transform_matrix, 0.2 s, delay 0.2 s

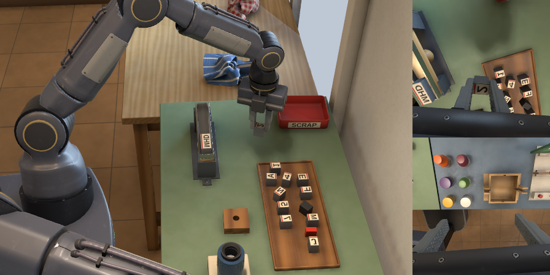R 346 -460 1127, 0 0 -100, 0 -100 0, 110. L 552 292 926, 0 0 -100, 89 -45 0, 25. Base. Camera 271 -749 1912, 10 71 -69, 99 -14 0
right matrix: 1.000 0.000 -0.003 0.346 0.000 -1.000 0.001 -0.460 -0.003 -0.001 -1.000 1.127; gripper: 0.110
left matrix: 0.449 0.893 0.003 0.552 0.893 -0.449 0.001 0.292 0.002 0.003 -1.000 0.926; gripper: 0.025
base: 0.000 0.000 0.000

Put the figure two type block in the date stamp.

right matrix: 1.000 0.000 -0.004 0.346 0.000 -1.000 0.001 -0.460 -0.004 -0.001 -1.000 1.127
left matrix: 0.131 0.991 0.004 0.447 0.991 -0.131 0.000 0.332 0.001 0.004 -1.000 0.929; gripper: 0.020
